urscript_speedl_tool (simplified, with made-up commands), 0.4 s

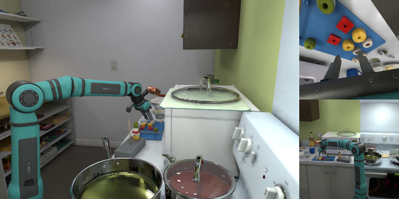R -13 421 1283, 39 87 31, -66 3 75, 42. Base. Camera 491, 0 23 97, 100 2 0

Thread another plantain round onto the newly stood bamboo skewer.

speedl(in_tool([-0.011, 0.002, 0.012, -0.02, -0.06, 0.06]), a=5)
rq_move(158)
set_base([0.000, 0.000, 0.000])
